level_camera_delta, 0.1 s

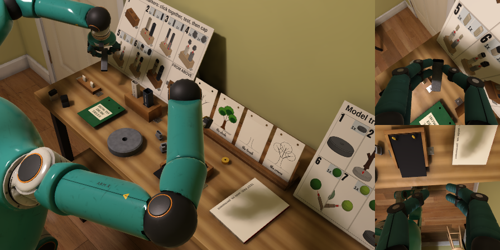R -2 822 723, 0 100 -1, 69 -1 -73, 32, tips 0 -25 146, 12 24 147, -12 24 147. L -284 847 1284, -11 84 53, 99 7 9, 16, tips 0 17 144, 12 -16 146, -12 -16 146. Base. Camera 980, 0 68 73, 100 -1 0

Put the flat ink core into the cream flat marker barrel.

R500500500500500500501t500500500i500500500m500500500 L516479473523513499485t500471484i500522490m500523490 B500500500
